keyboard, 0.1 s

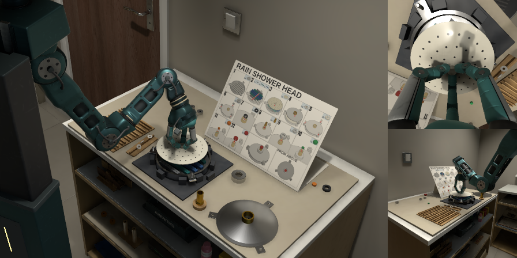R -6 1075 1313, 0 100 1, -77 0 64, 12, tips 0 -14 152, 12 7 152, -12 7 152. Base. Camera 1171, 2 61 79, 100 -3 0

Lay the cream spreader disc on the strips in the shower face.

> f7 s2 x12
